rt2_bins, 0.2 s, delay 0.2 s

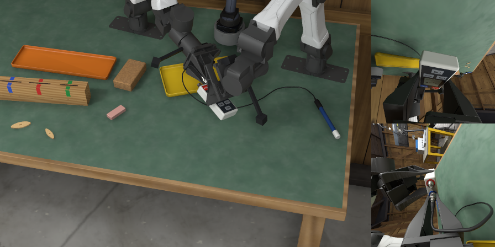R 358 58 129, 50 83 -25, 13 -35 -93, 16. L 407 112 116, -14 -70 -70, 86 -43 26, 55. Camera 1505 527 1250, -63 -29 -72, -39 92 -4

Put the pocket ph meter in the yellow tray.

0 128 128 128 126 125 129 242 128 128 128 128 128 128 104
